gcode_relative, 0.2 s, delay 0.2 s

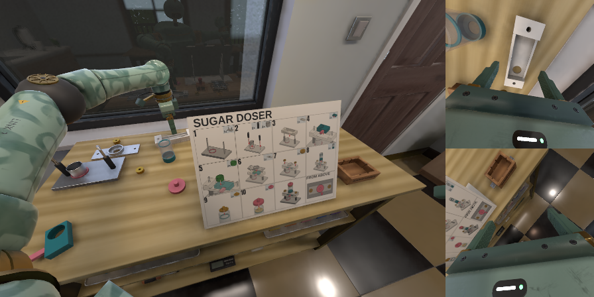R 470 -326 216, 49 -3 -87, -9 -100 -1, 110. L 640 441 79, 2 -2 -100, 71 71 0, 83. Base. Camera 208 31 438, 69 28 -67, 37 -93 0

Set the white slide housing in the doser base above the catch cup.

T2 G91 G1 X0.1 Y0.7 Z-19.8 A0.1 B-0.1 C-0.6 S82.9
